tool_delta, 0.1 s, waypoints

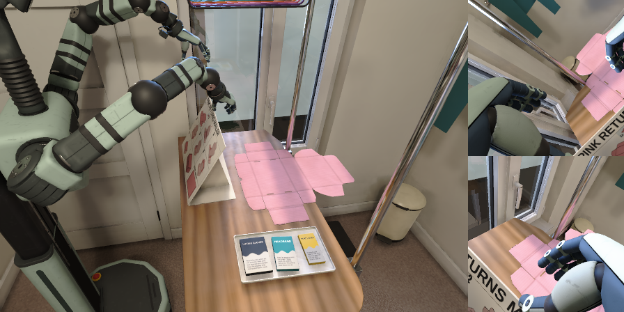R -46 486 942, -31 88 37, 90 14 42, 38, tips 13 16 104, 18 65 105, 3 68 105, -10 68 102. L -144 342 1052, 7 100 1, -98 7 -19, 81, tips 13 10 103, 18 -89 104, 3 -89 105, -11 -90 102. Base. Camera 1661, 1 60 80, 100 -1 0

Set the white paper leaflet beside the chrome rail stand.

R506505508500502500497t500494500i500502500m500500500r500500500 L496496500501500501500 B500500500
